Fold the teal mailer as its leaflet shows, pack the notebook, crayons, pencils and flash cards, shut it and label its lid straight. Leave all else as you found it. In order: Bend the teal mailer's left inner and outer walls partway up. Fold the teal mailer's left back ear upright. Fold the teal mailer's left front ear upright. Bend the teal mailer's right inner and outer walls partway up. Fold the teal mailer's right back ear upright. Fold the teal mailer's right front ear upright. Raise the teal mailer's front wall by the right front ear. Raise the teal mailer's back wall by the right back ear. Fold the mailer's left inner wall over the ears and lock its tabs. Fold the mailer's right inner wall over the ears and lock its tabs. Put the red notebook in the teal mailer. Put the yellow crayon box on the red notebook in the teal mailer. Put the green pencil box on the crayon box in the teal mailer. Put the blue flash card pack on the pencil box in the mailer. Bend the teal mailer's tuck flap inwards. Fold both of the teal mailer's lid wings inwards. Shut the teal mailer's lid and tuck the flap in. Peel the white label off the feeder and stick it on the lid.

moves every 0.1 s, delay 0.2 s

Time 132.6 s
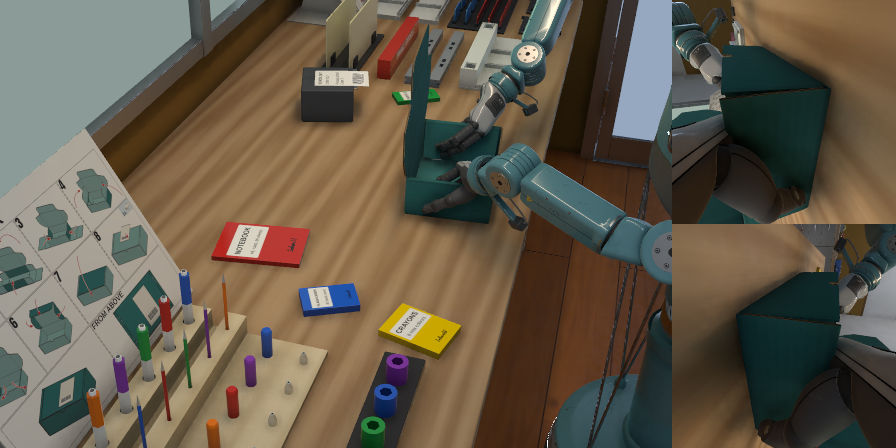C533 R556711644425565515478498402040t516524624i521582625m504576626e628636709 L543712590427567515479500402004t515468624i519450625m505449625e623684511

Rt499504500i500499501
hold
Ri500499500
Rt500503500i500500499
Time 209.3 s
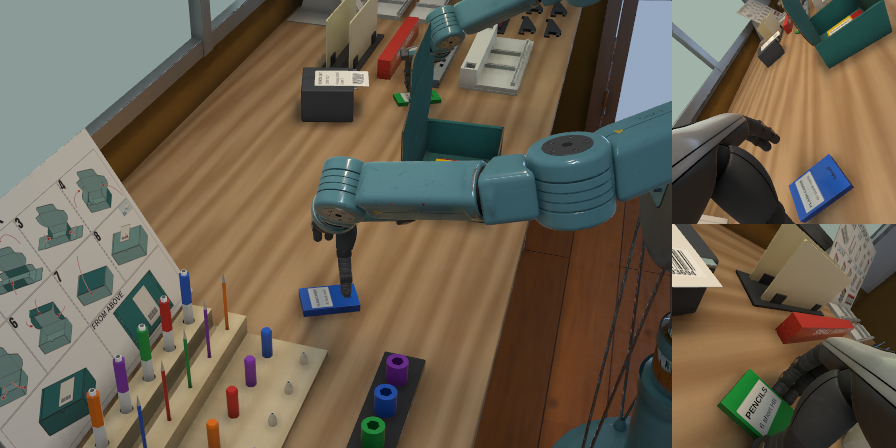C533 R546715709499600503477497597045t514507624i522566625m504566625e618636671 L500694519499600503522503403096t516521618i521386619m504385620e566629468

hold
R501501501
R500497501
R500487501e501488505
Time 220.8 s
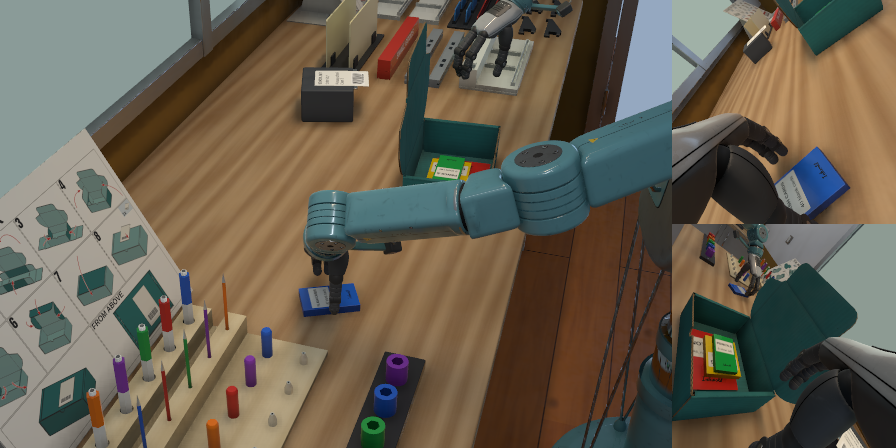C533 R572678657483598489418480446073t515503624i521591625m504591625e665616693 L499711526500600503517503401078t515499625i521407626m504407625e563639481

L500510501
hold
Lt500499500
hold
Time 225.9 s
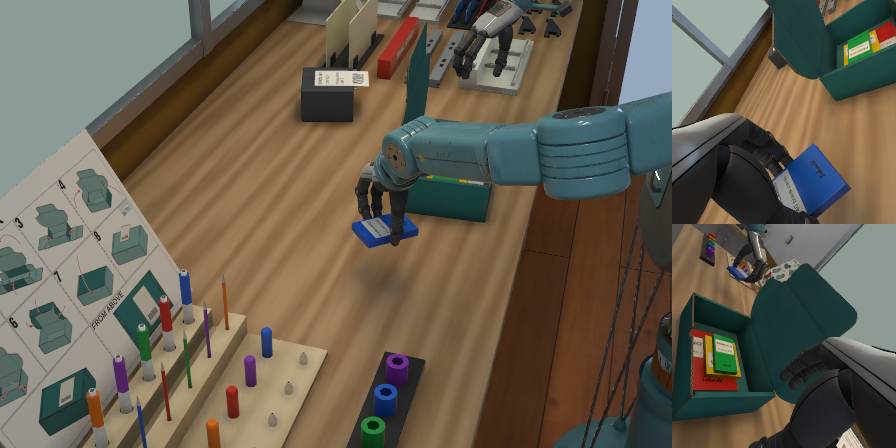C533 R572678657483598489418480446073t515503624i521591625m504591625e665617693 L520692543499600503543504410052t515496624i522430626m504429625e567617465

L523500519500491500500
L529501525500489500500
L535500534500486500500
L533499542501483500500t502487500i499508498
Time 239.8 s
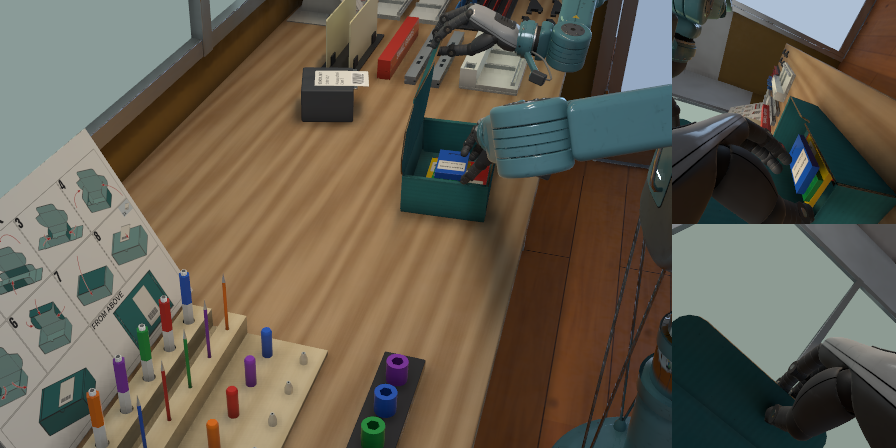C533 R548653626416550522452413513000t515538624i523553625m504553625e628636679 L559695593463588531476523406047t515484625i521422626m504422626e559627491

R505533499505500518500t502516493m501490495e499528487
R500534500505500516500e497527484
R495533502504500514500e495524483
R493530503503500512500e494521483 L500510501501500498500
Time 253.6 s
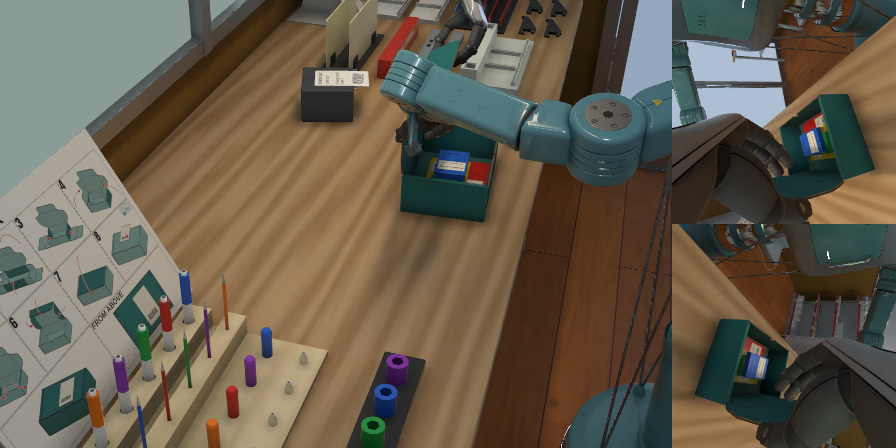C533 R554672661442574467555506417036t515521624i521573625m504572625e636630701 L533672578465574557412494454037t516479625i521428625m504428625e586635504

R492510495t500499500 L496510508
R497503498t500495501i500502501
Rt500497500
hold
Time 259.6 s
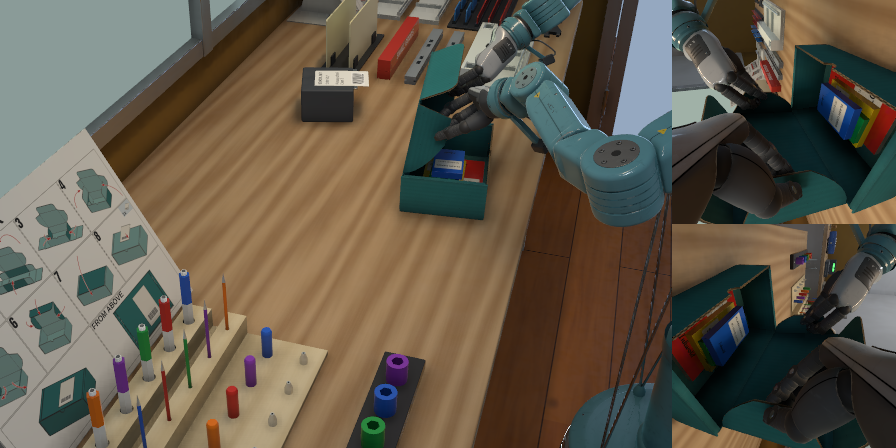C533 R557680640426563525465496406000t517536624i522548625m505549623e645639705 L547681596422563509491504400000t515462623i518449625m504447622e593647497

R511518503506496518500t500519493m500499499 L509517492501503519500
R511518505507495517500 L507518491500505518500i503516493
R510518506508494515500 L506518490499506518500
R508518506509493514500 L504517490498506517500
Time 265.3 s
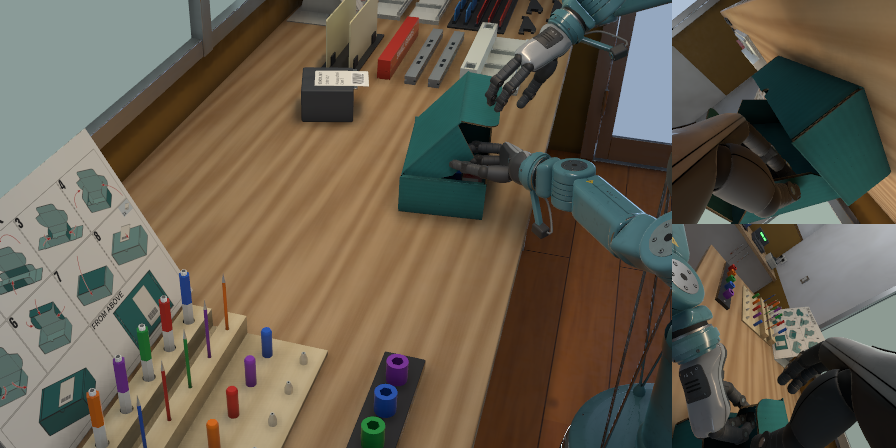C533 R574665594462593503428473436059t515509625i521584625m504584625e625652676 L554692590404514523476498403000t513461623i517449625m504447623e615668488

R488500504498515490500
R488500505498516490500
R489501505498516489500
R489500505498516489500
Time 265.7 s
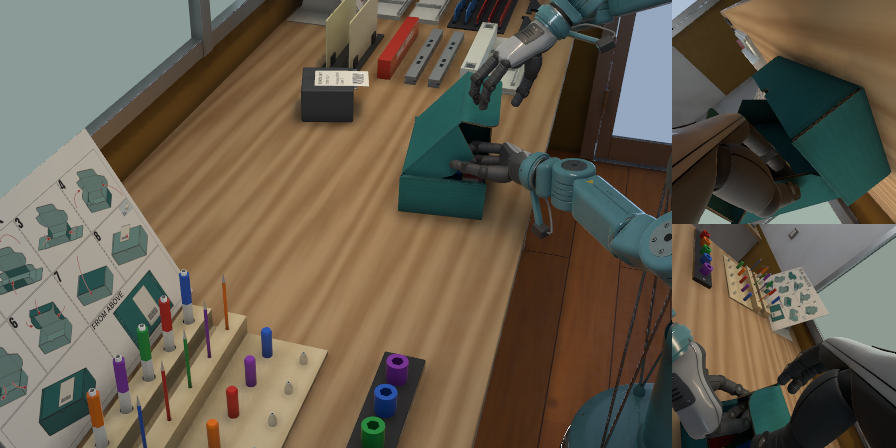C533 R569665596478597506412483456059t515509625i521584625m504584625e621650670 L554692590404514523476498403000t513462623i517449625m504447623e615668488

R488500504497515490500e492490488
R488501505497515490500e491482493
R489502505498516490500e490476496
R489501505498516490500e490474496
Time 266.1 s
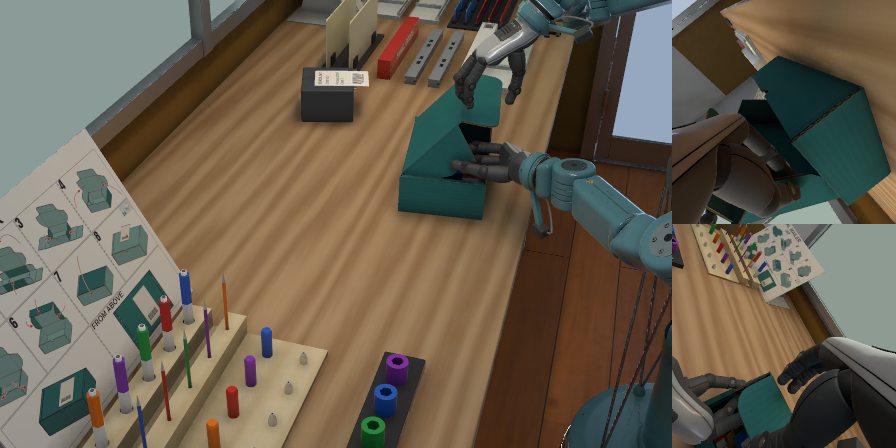C533 R565665598496600505402497478059t515509625i521584625m504584625e618647664 L554692590404514523476498403000t513462623i517449625m504447623e615668488

R488500505498516490500e492478494
R488501506498515490500e494482492
R490502505497515490500e495484491
R492504504498512492500e497490493
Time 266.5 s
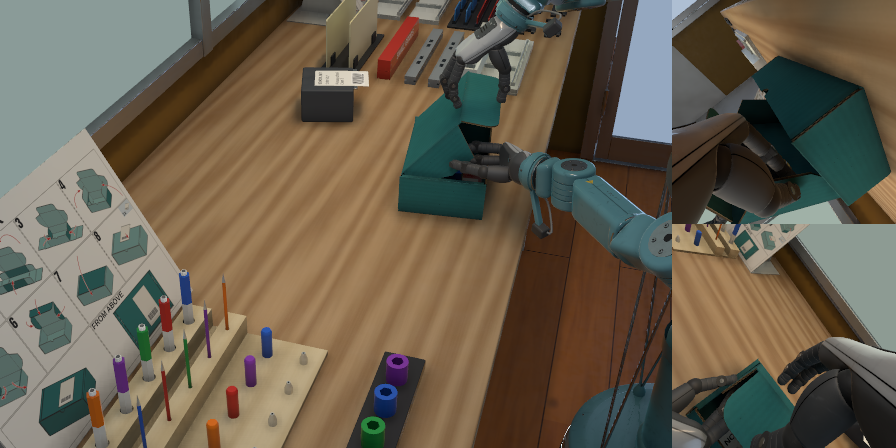C533 R561666600512599501401512502059t515509625i521584625m504584625e614637661 L554692590404514523476498403000t513462623i517449625m504447623e614668488

R495508503499509494500e498498493
R499512502499505497500e500504497
R502515500500502499500
R502512500500501500500
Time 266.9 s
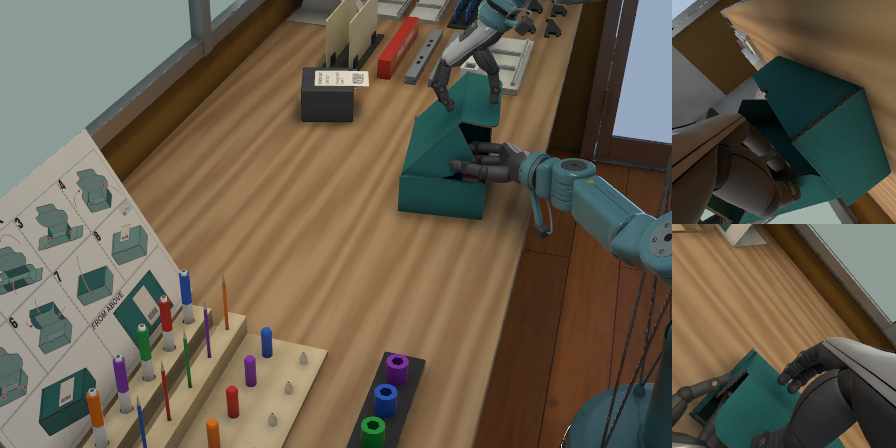C533 R559668602523597496404523518059t515509625i521584625m504584625e612633658 L554692590404514523476498403000t513461623i517449625m504447623e615668488

hold
R500502500
hold
Lt501487495i502515493
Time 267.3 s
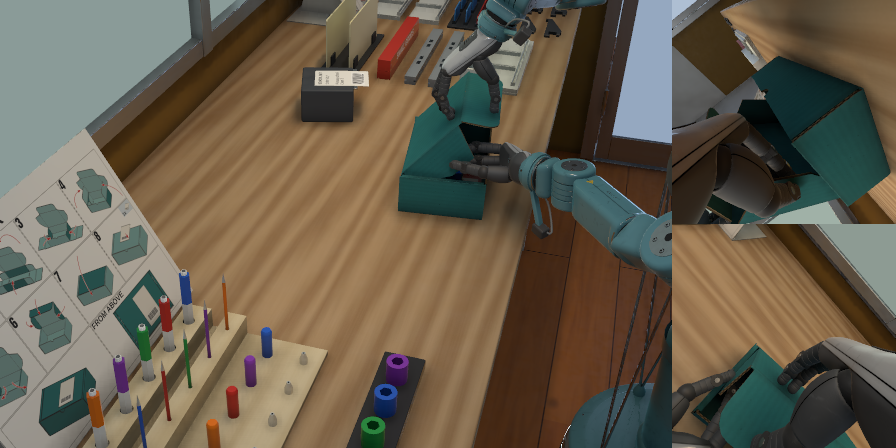C533 R559672602523597496405523519060t515509625i521584625m504584625e613635658 L554692590404514523476498403000t513461623i517449625m504447623e615668488

Lt500494498i502507497m500501499
Rm501499500 Lt499500500i499500500m500499500
Lt499501500i497499500
Ri499500500 Lt499502500i497498500m500498500
Li499498499m500497500
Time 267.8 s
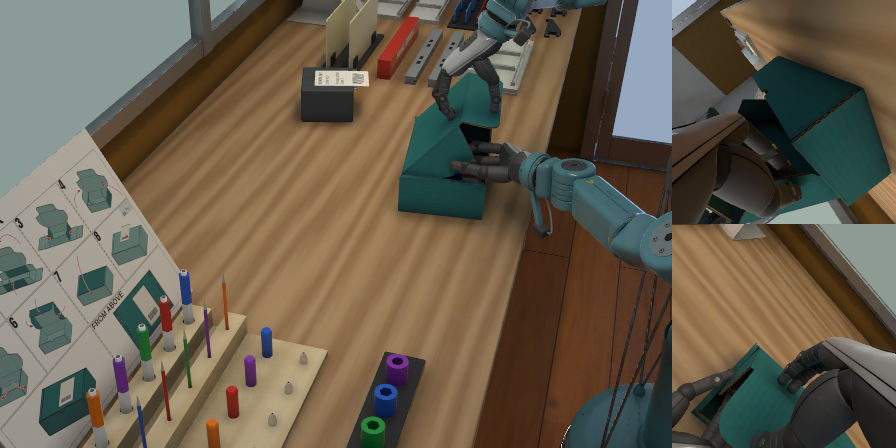C533 R560672602523597496405523519060t515509625i521584625m504584625e613635658 L554692590404514523476498403000t513463624i519448625m504447622e615668488

Lt500504500i499496500m500496501
Lt501510501i500484500m500489502
Ri501500500 Lt502515500i502481500m500483502
Rm499499501 Lt502516501i503481500m500482502
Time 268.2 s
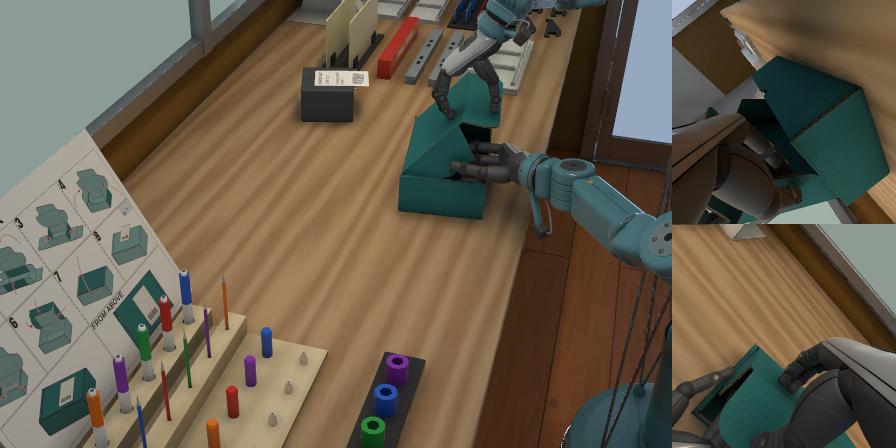C533 R559672602523597496405523519060t515509625i520584625m505584625e613635658 L554692590404514523476498403007t513466624i517444625m504443623e615668488

Li503489500
hold
Rm500499500 Lt500502500
Li501500500
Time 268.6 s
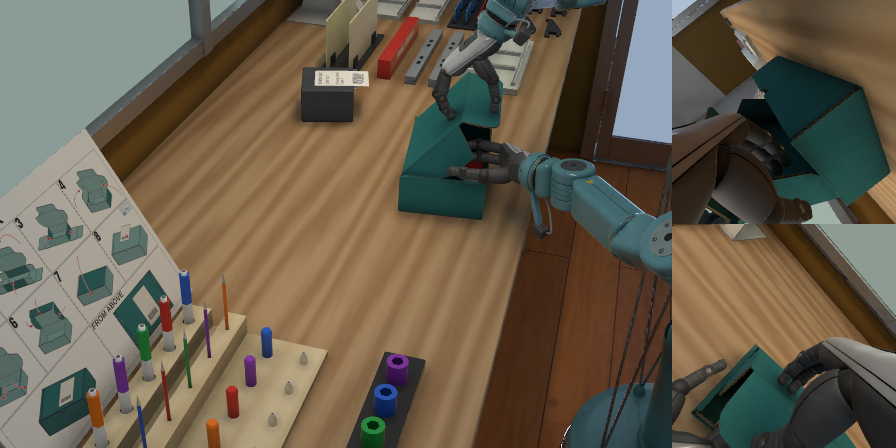C533 R559672601523597496405523519060t515509625i521584625m504584626e613635658 L554692590404514523476498403043t515482625i520424625m504424625e615668488

hold
L504499499e497497498
L508499498e499497496
L515498496
L523497494
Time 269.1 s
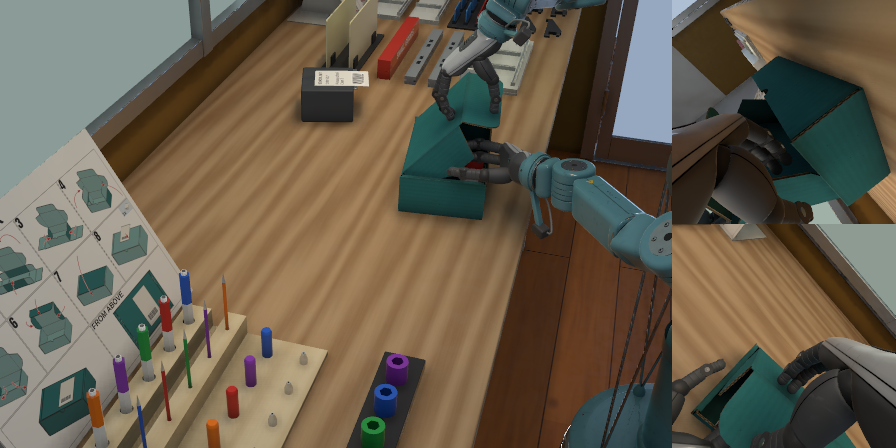C533 R559672601523597496405523519059t515509625i521584625m504584626e613635658 L554692590404514523476498403045t515483625i521423625m504423625e614668488

L524496490
Rm500499499 L520497486
L512498482500500499500
L503499479501501497500
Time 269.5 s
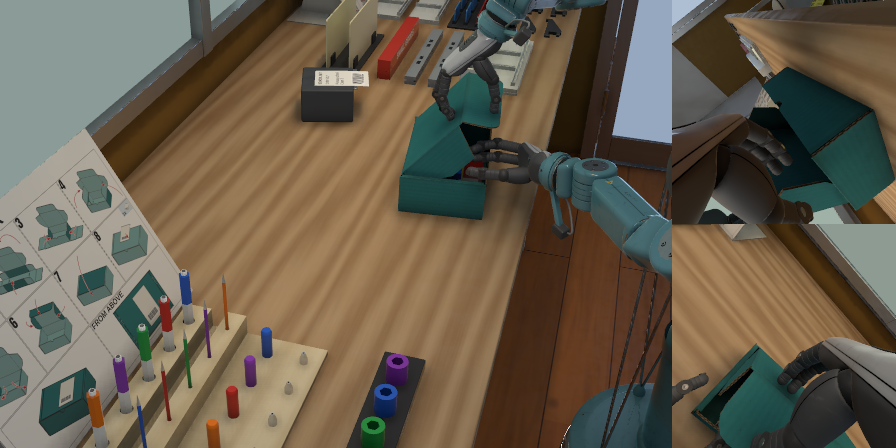C533 R559672602523597496405523519060t515509625i521584625m504584626e613636658 L563691587404514523476498403045t515483625i521423625m504423625e617667484

L497500482504501493500
L494501487506502489500
Rm500499500 L494502492507503486500
L493502495508503485500
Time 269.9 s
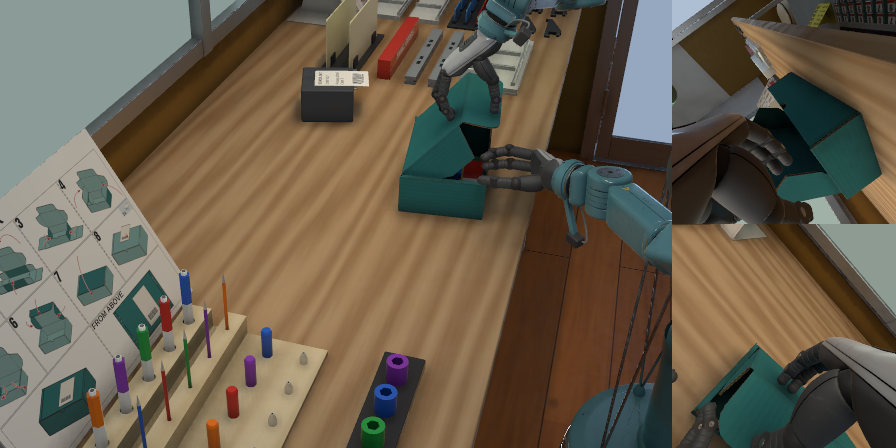C533 R559672602523597496405524519060t515509625i521584625m504584625e613636658 L565691580405518525475501403045t515483625i521423625m504423625e622662477

L493502496508503484500
L493502496508503483500
Rm500499501 L493502497509503483500
L493503497509503483500
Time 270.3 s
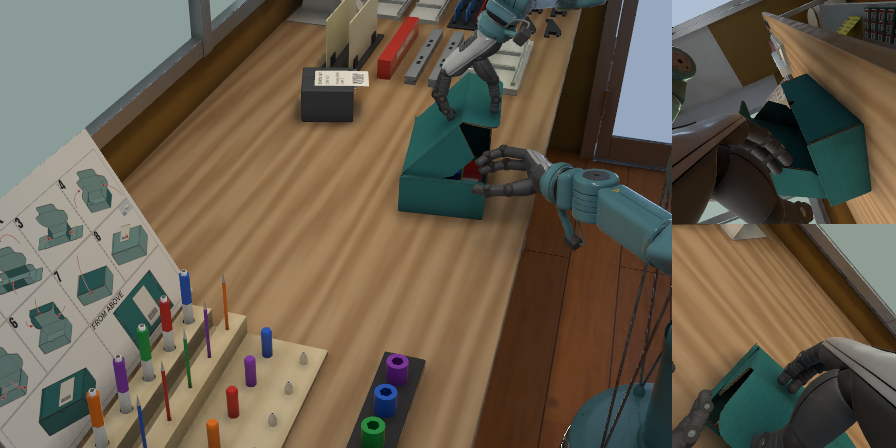C533 R559672602523597496405524519059t515509625i521584625m504584625e613636658 L563692577412536532473518405045t515483625i521423625m504423625e622659474

L494503496508503483500
L493502496508503483500
L493503497508503484500
L493504498508503485500
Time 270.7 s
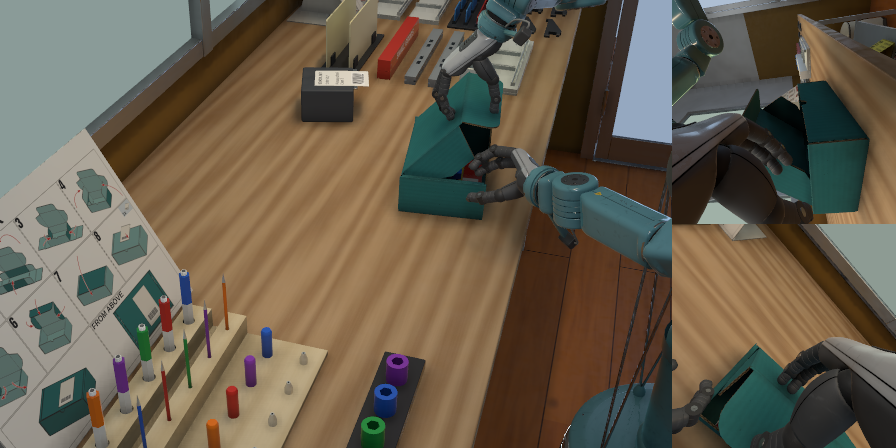C533 R559672602523597496405523519059t515509625i521584625m504584626e613636658 L560694576425552541476536410045t515483625i521423625m504423625e621657473

L495505501506502488500
L498508505504501492500
Rm500499500 L500511507502501496500
L501513507
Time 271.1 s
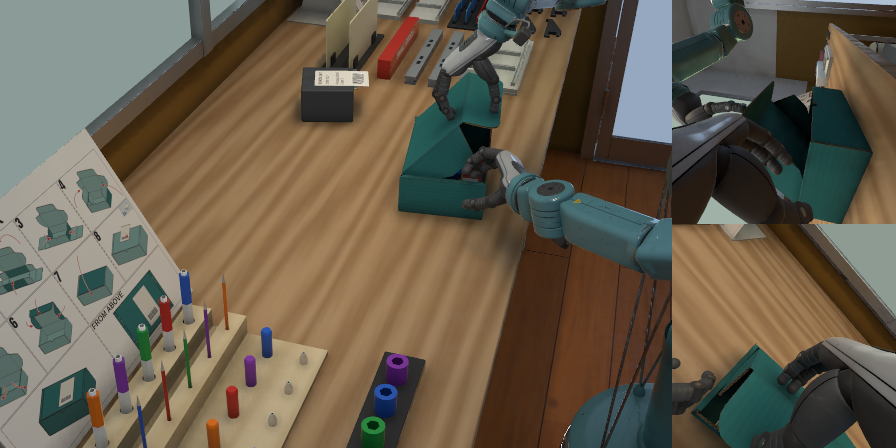C533 R559672602523597496405523519059t515509625i521584625m504584626e613636658 L558696576439562550482551416045t515483625i521423625m504423625e620657474

L501514505
L501513502
L501511500
hold
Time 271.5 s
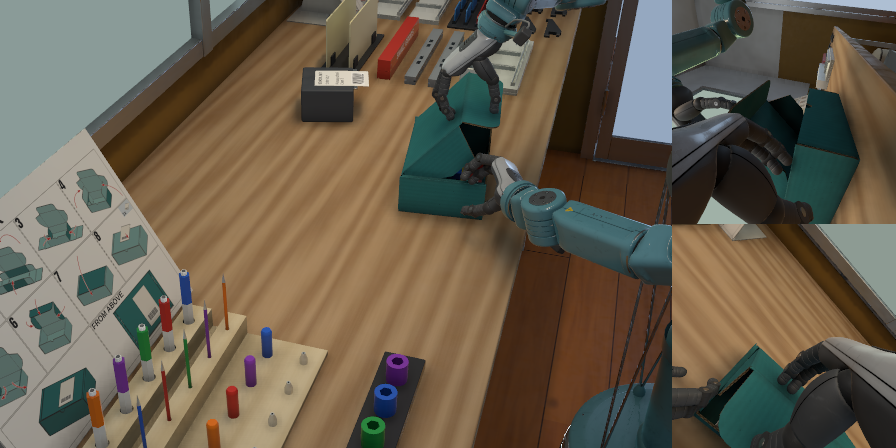C533 R559672602523597496405523519059t515509625i521584625m504584626e613636658 L558701579442563552483553417045t515483625i521423625m504423625e620662477

Rm500499499 L500508501
Li502506501
hold
R500501500500500501500m500498500 Li503508500
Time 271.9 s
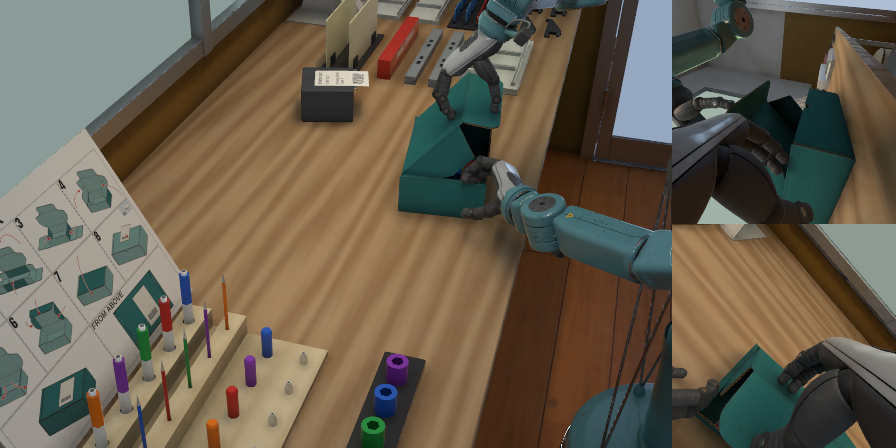C533 R560672601523597496405523519060t515509625i521584625m504584625e613636658 L559702578442562553483554418047t515483625i519419625m504423625e621663478

R500502500501500504500
R500505499502500509500i499500500 Li503509500
R501507498503501514500 Li503509500
R501510499503501516500 Li503510500
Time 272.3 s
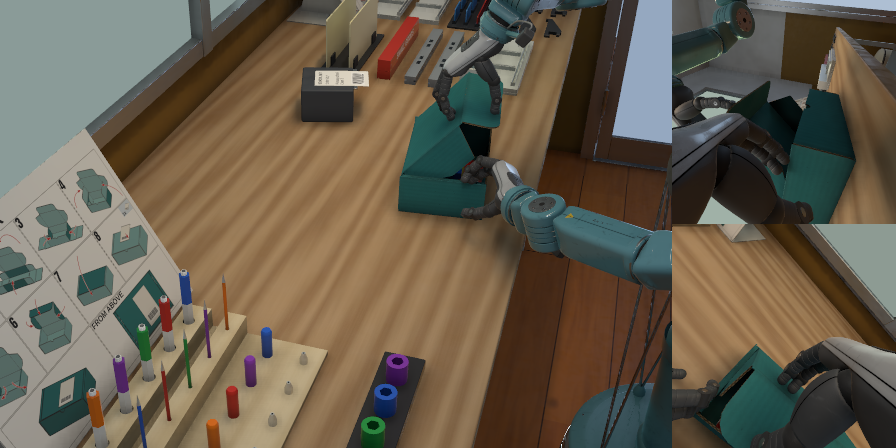C533 R560672601520598496404521519060t515509625i521584625m504584625e613636658 L559702578442562553483555418047t515483625i519420626m504423625e621664478

R499514500503500517500 Li503510499
R497517500503500515500 Li504511499
R495519501502500512500t500501500i501500500
R494520501501500509500m501500501 Li504511499
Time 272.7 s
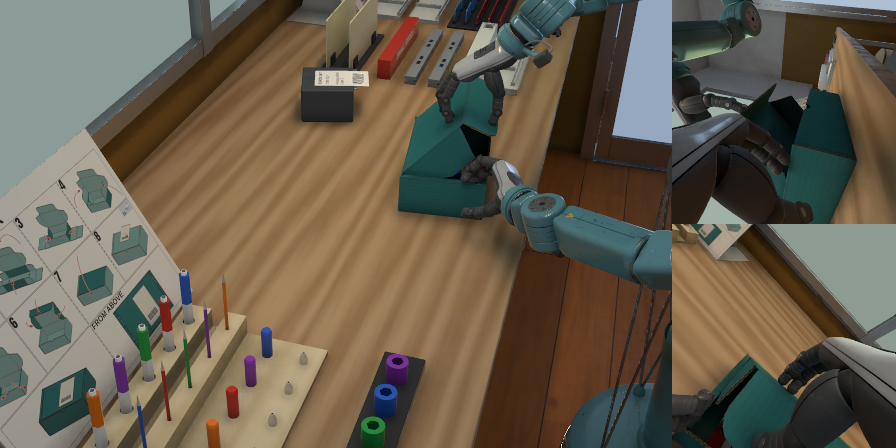C533 R559676601498600501402497520059t515509625i521584625m504583625e615640662 L559701579442561553483555418047t515483625i519421626m504423625e621664478

R494520501501500507500m501501501
R496519502502500507500t501502500e503507501 Li504512498
R498517502502501508500 L501509499497500499500
R499511501501501506500t502503500m499500500 L501510499i503512498
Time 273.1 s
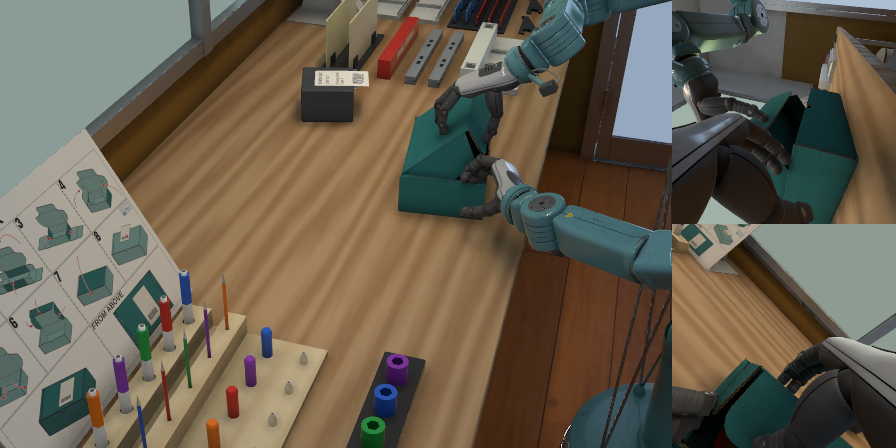C533 R557683601483599503403483519060t514508624i521584625m505583626e617645663 L559701579442561553483555418046t515483625i521421626m504423625e621664478

R498506501501500503500 Li502513498
Rt502504500m499500499
Rt502504500
Rt502505500 L501510499i502514498
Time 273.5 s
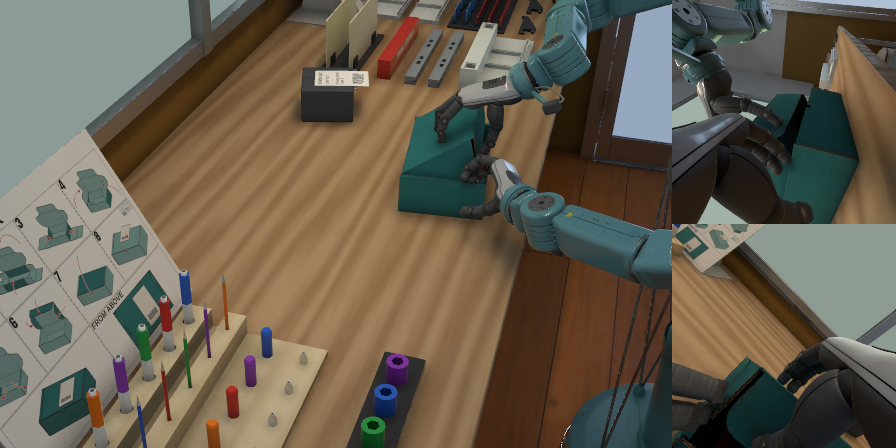C533 R557687601475597505405475519061t514508624i521584625m504584626e618647663 L558701579442561553483555418046t515483625i521421625m504423625e621664478

hold
R498502501500501501500
R499504501500501503500 Li502515498
R502507500501501506500t502505500i499499500
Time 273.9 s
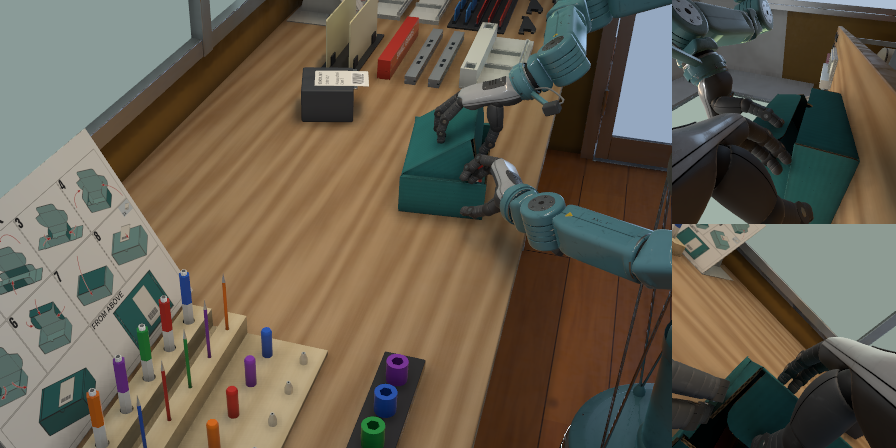C533 R557688601475597505405474519060t515509624i521584625m504584625e618648663 L558701579442561553483555418046t515483625i521422625m504423625e621664478

R505511499502501509500
R507513499502501508500m501499501 Li502515498
R509511498501500501500 Li502516498
R510509498499500492500i500497500
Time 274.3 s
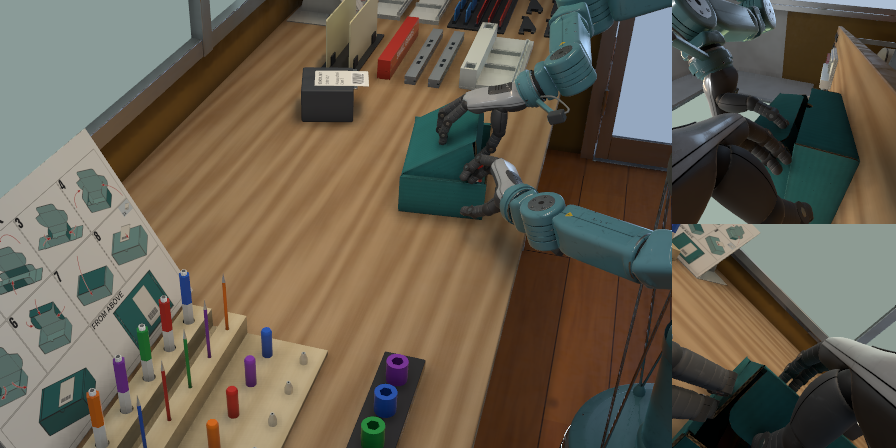C533 R558690601467594507408466519060t515510624i521585625m504585625e619650663 L558701579442561554483555418046t515483625i521422625m504423625e621664478

R510508498497500485500i500499500m500499499
R508508498496500481500t500506500i500496500m500497499e498496499
R505508499496501480500t499497500i500497500m500495499
R503507500496501480500m500493500 Li501516498
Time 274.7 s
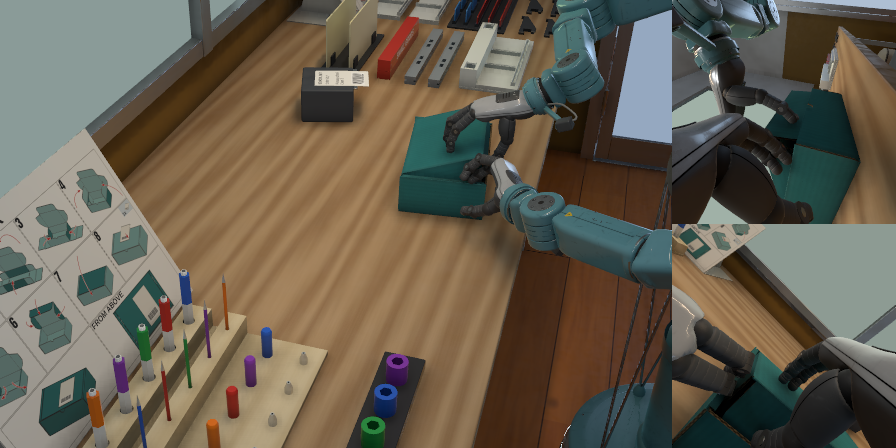C533 R562693600474596505406473519060t516513624i521586625m504589626e620652663 L558701579442561554483555418046t515483625i521422625m504423625e621664478

R501507500496500481500m500493500
R499506500496500484500t499498500m500494500
R499504500498500491500 Li502516497
Li502516497
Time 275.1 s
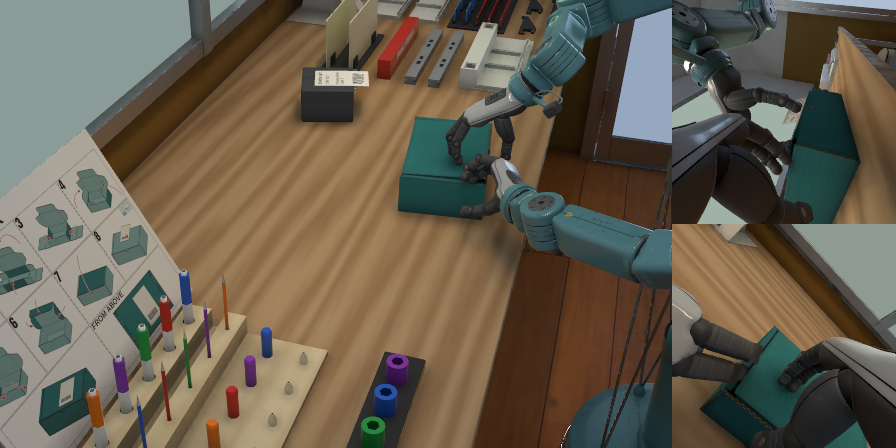C533 R565696599502600500402502521059t516511624i521583625m504585625e619650662 L558701579442561554483555418045t515483625i521423626m504423625e621664478

Ri501499500m500501500
Rm500502500
R499501500t500505500i501495500m500496500 Lt500501500i502515497m500499500
R499496500t500510500i500489500m500489500 L501509498
R499489501t500512500i500488500m500489500 L500507497
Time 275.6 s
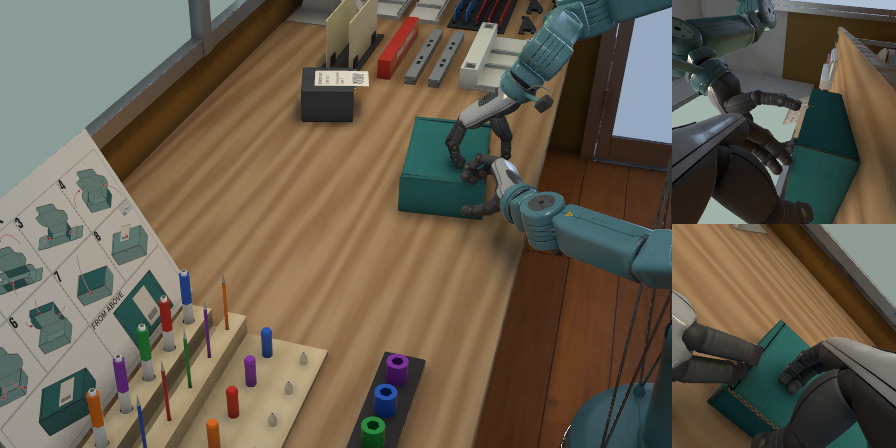C533 R566696599509600498403510521058t515510624i521585625m504582625e619650661 L558701579442561554483555419045t515483625i521423626m504423625e621664478

R498480503t500503500i500498500m499500500 L500501496
R495477510500499501500t501514498i500492499m500497499 L500494495i501514498
R491480521500498503500t500501500i500497500m500498500e500487520 L497486496497500499500
R489487530500498504500t500502500i500496500m500496500 L494481499497499498500i499497501
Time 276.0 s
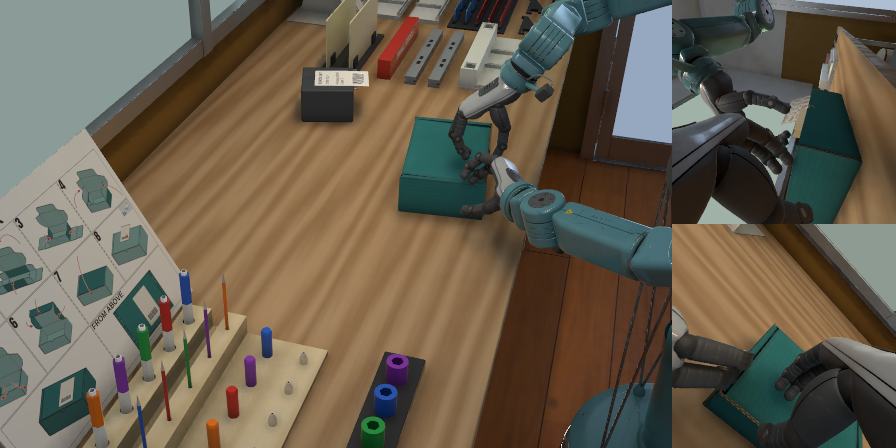C533 R565690600510600498403510520040t515520624i521575625m504574625e618648661 L558700579442562553483554418044t515484625i523427625m504423625e620662478

R488493531501498504500t500509498i500494499m500496499 L493484503497499497500i499488502
R489497528501498503500t500499500i500500501m500499500 L493487505498499497500i499487502
R489499526500498503500t500504500i500497500m500498500 L492489505498499496500
R490499527500498503500t500495502i500502501m500501501 L492489506498499496500
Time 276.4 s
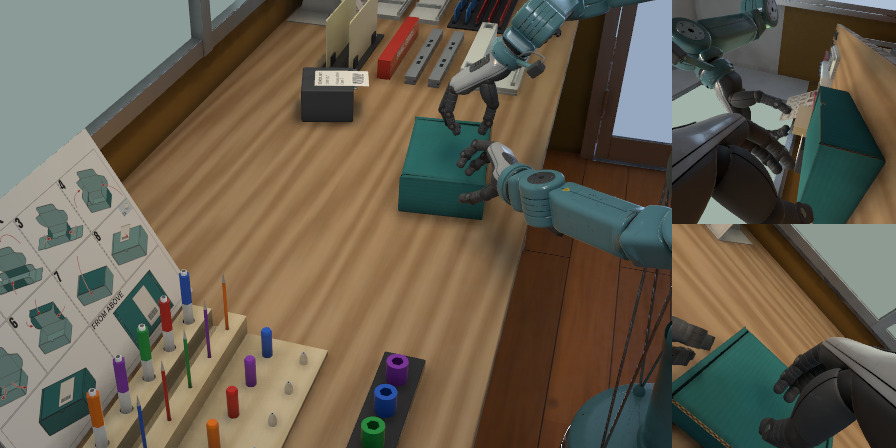C533 R560685612504600499402504517026t516528623i521568625m504569624e619644671 L556693578444566550486552416044t515484625i522428625m504422625e614654475

R490499528500498503500t500497501i500501500 L492489507497499496500
R490499527500498504500 L492490507497499495500
R490499527500498504500t500498500 L491490507497499495500
R490499527501498503500 L490490507497499496500
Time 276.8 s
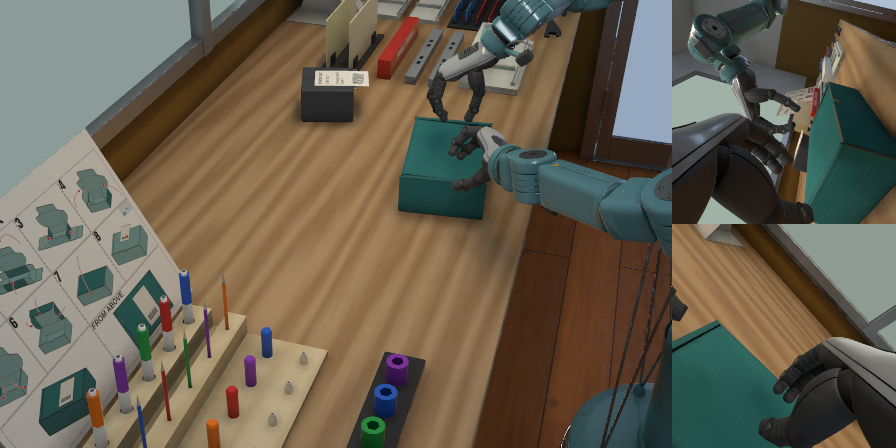C533 R556685624500600499401500514030t515525625i521569625m504570625e623644679 L553689581447571546491549414047t515484625i522423626m504422625e607645477

R490499527501499503500e509495516 L490489508498499496500
R490499526500499504500e509495516 L491489508498499495500
R490499527500498504500 L491489507497499495500
R490499527500498503500 L492490507497499496500
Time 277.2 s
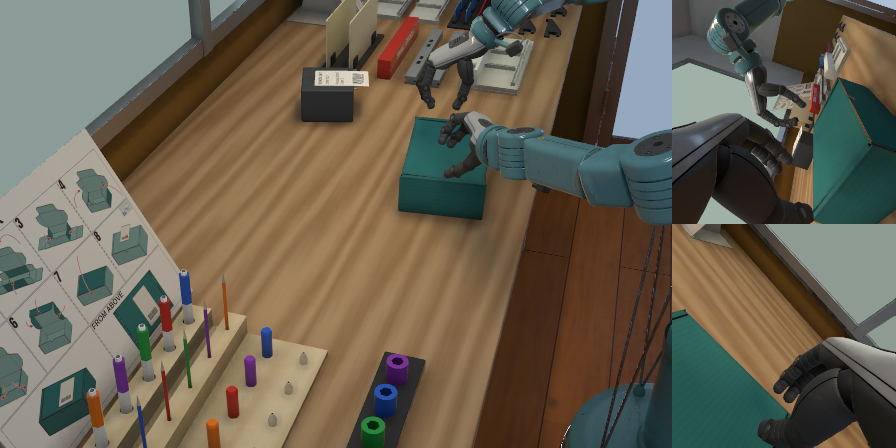C533 R551684635495600500401495512032t515523625i521570625m504570625e627643686 L549685584452576543495547412047t515484625i522423626m504422625e599635481

R489499527500498503500 L493492506498499497500
R489499527500498503500 L494494504498499497500
R490498527501498504500 L495494504498499497500
R490498527501498504500 L496495503
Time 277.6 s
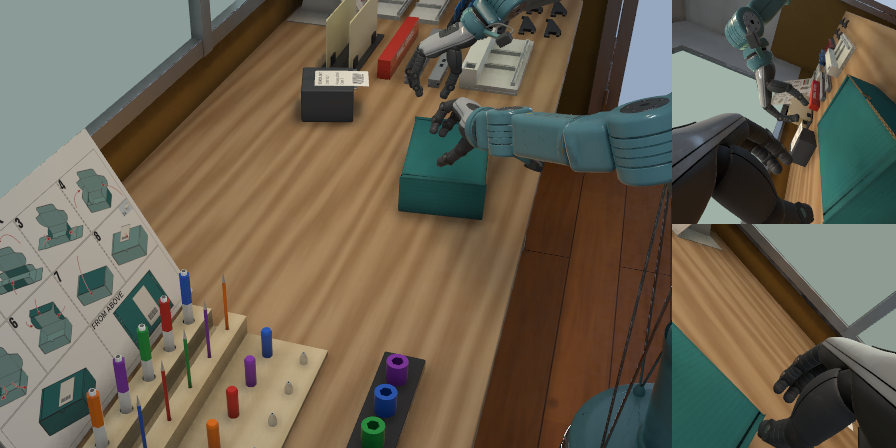C533 R546684647490599499401490509032t515523625i521570625m504570625e631642692 L546681586455580539499544410047t515484625i522423626m504422625e594625485

R490499527500498504500 L498497502
R490499526500499503500 L499499501500500499500
R490499527500499503500
R490498527500498504500
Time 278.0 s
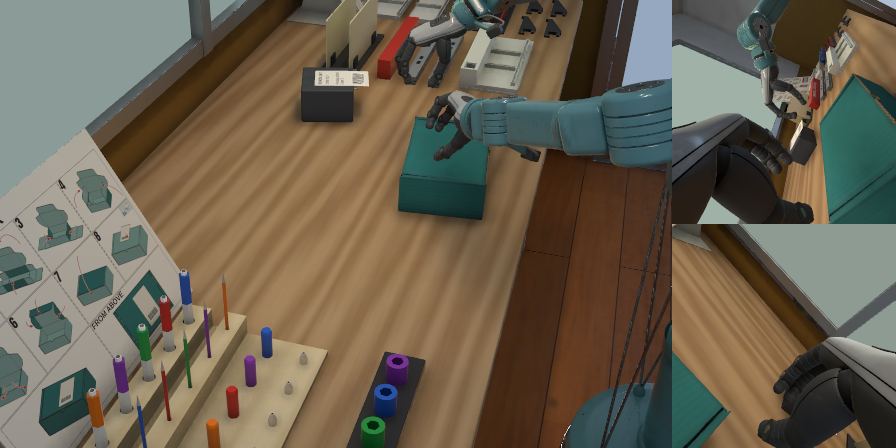C533 R542683659484599500401484506032t515523625i521570625m504570625e635641697 L544679588457582538501542409047t515484625i522423626m504422625e592620488

R490499527500498504500
R490499527501498503500e504494505
R490499526501498503500 L499500500
R488498531500498504500
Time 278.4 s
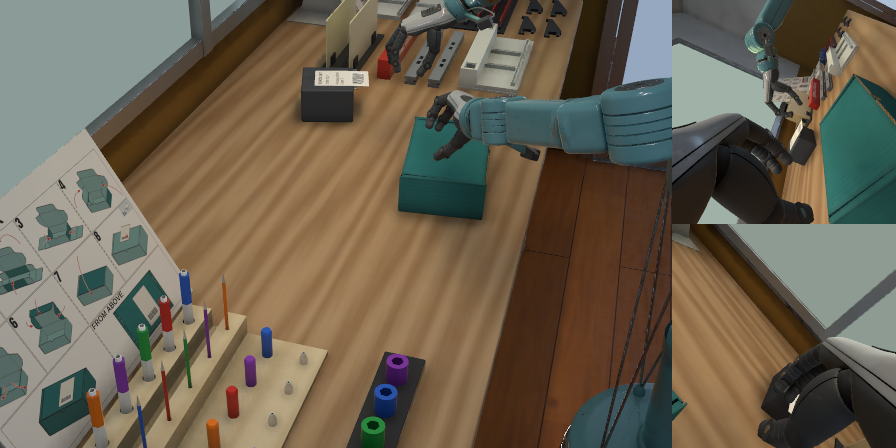C533 R537682670480598499402480503032t515523625i521570625m504570625e638641699 L544679588457582538501542409047t515484625i522423626m504422625e591620488

R485498541500497505500
R483497545501497506500
R485498539501498506500
R489499526501498504500
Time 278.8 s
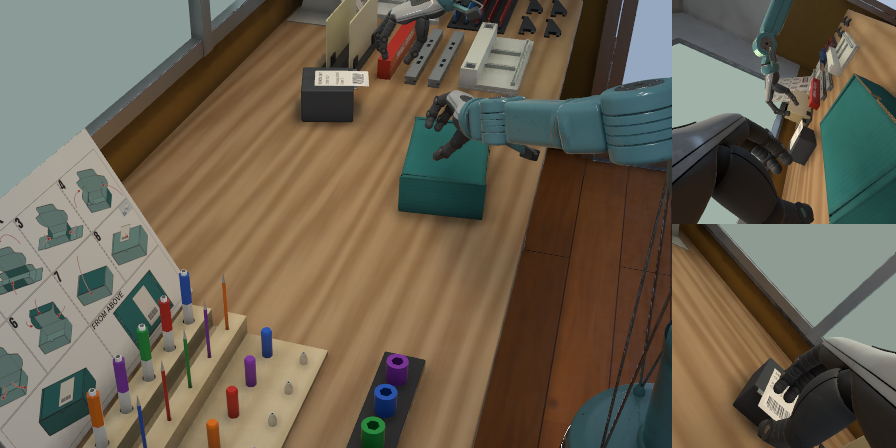C533 R532681686474596499404474499032t515523625i521570625m504570625e639638701 L544679588457582538501542409047t515484625i522423626m504422625e591620488

R495499513
hold
hold
hold
